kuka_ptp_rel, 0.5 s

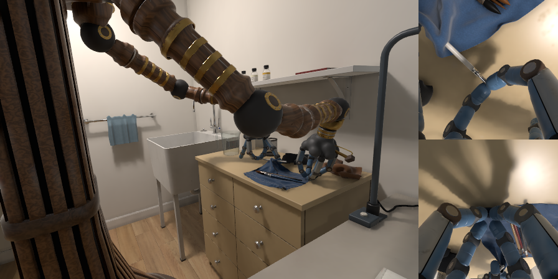R joints 41 40 -58 69 52 -88 -124, 747 -263 169, 0 34 -94, -71 67 24, 11, tips 0 -15 179, 16 0 179, 0 16 179, -16 0 179. L joints 21 61 -94 74 65 -73 62, 719 -1 183, 1 -10 -99, -99 -10 0, 0, tips 0 9 163, 121 -1 175, 0 -9 162, -131 0 170. Torso joints 463. Base. Camera 0 -781 494, 48 86 -18, 86 -50 -7

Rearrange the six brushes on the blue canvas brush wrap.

R: GRIP(17.1)
L: PTP_REL {A1 0.15, A2 0.00, A3 0.07, A4 -0.10, A5 0.03, A6 -0.03, A7 -0.29}
